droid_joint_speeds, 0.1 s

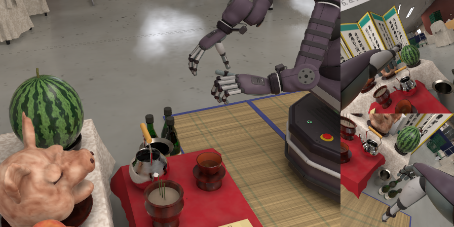R joints -5 16 5 123 -79 24 73, 609 -165 264, 0 0 -100, 100 0 0, 114, tips 15 -24 137, 21 109 141, 4 109 141, -13 110 136, -28 111 118. L joints -57 51 -63 128 -23 -61 46, 665 112 276, 55 -36 -75, -78 9 -61, 0, tips 71 -109 89, 22 -80 119, 5 -84 127, -13 -77 121, -31 -68 103. Torso joints 23. Camera 1079 1101 869, -20 -84 -51, -97 26 -5

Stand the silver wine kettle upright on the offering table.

done
